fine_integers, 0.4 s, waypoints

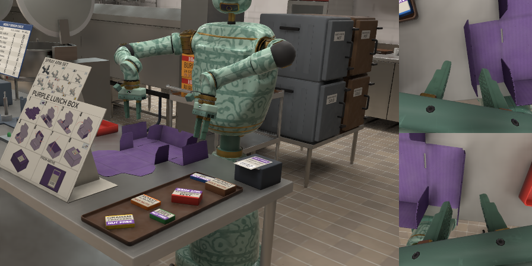R 433 -197 1005, 0 5 -100, 33 -94 -5, 44. L 427 184 1003, 27 3 -96, -36 -92 -13, 45. Base. Camera 1675 1295 1498, -72 -64 -28, -67 74 4
43312,-19730,100513,-30493,-5200,-49,4402,42656,18420,100338,-29778,5914,-3981,4456,0,0,0

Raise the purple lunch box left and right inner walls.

43384,-18861,100156,-30781,205,71,4393,42092,17280,99848,-30087,425,-4913,4446,3,-2,2
